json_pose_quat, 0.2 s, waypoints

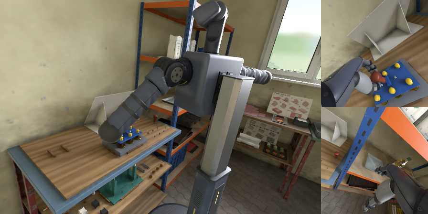R 391 -430 381, 0 0 -100, 100 5 0, 96, tips 15 -12 123, 21 106 124, 4 106 125, -13 107 122, -28 104 102. L 402 233 182, 1 -1 -100, -95 -30 0, 28, tips 15 -25 124, 24 -69 125, 6 -68 125, -10 -42 56, -22 -42 51. Base. Camera -451 681 632, 72 -61 -33, -61 -79 12
{"right": {"position": [0.391, -0.430, 0.381], "rotation": [0.001, 0.691, 0.723, 0.002], "gripper": 0.096, "thumb": [0.015, -0.012, 0.123], "index": [0.021, 0.106, 0.124], "middle": [0.004, 0.106, 0.125], "ring": [-0.013, 0.107, 0.122], "little": [-0.028, 0.104, 0.102]}, "left": {"position": [0.402, 0.233, 0.182], "rotation": [0.002, 0.807, -0.590, 0.005], "gripper": 0.028, "thumb": [0.015, -0.025, 0.124], "index": [0.024, -0.069, 0.125], "middle": [0.006, -0.068, 0.125], "ring": [-0.010, -0.042, 0.056], "little": [-0.022, -0.042, 0.051]}, "base": [0.000, 0.000, 0.000]}

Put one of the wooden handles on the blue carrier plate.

{"right": {"position": [0.391, -0.431, 0.381]}, "left": {"position": [0.395, 0.254, 0.174], "rotation": [-0.002, 0.830, -0.558, 0.000], "gripper": 0.014, "thumb": [0.016, -0.042, 0.120], "index": [0.023, -0.060, 0.123], "middle": [0.006, -0.060, 0.122], "little": [-0.021, -0.042, 0.051]}}
